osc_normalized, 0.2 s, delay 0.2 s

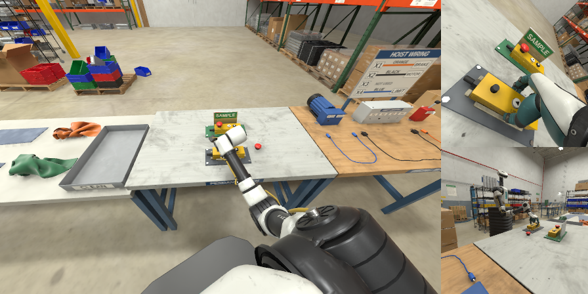R 531 -367 51, 0 0 -100, 90 -44 0, 51, tips 16 12 124, 24 78 125, 7 78 125, -10 43 56, -22 41 51. Base. Head -30 45. Camera 66 -46 648, 61 -35 -71, -50 -87 0

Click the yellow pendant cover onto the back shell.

[-0.002, -0.001, -0.039, 0.000, 0.000, 0.000, 0.22, -0.022, -0.209, 0.081, 0.009, 0.108, 0.035, 0.007, 0.101, 0.038, 0.000, 0.000, 0.000, 0.000, 0.000, 0.000, 0.000, 0.000, 0.000, 0.000, 0.000]
